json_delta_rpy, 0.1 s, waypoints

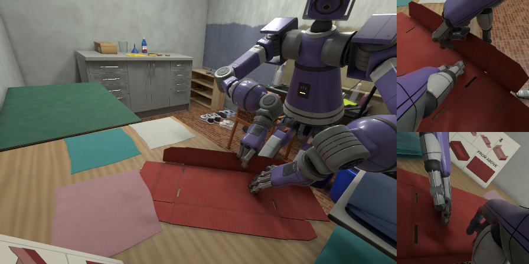R 485 105 34, 13 3 -99, 95 27 14, 28, tips 16 17 106, 16 78 107, 6 44 74, -10 40 66. L 473 249 36, -45 16 -88, -39 85 35, 30, tips 56 -104 75, 27 -144 97, 3 -154 100, -17 -144 98. Base. Camera 934 393 406, -54 -70 -46, -81 57 8

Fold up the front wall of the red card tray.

{"right": {"position": {"x": 3.0, "y": 0.8, "z": 2.0}, "rotation": {"roll": 0.5, "pitch": -0.4, "yaw": -0.3}, "grip": 0.28, "thumb": {"thumb_x": -0.8, "thumb_y": 0.9, "thumb_z": -2.0}, "index": {"index_x": -0.3, "index_y": -0.1, "index_z": 0.0}, "middle": {"middle_x": 0.0, "middle_y": 0.0, "middle_z": 0.2}, "ring": {"ring_x": 0.0, "ring_y": 0.3, "ring_z": -0.2}}, "left": {"position": {"x": -6.3, "y": 1.4, "z": -6.4}, "rotation": {"roll": 1.7, "pitch": 2.2, "yaw": -1.0}, "grip": 0.16, "thumb": {"thumb_x": 0.1, "thumb_y": -0.4, "thumb_z": 0.3}, "index": {"index_x": 0.2, "index_y": 1.5, "index_z": 1.1}, "middle": {"middle_x": 2.2, "middle_y": 8.3, "middle_z": 9.4}, "ring": {"ring_x": 1.6, "ring_y": 6.9, "ring_z": 7.8}}, "base": {"forward": 0.1, "left": 0.2, "turn_left": 0.0}}
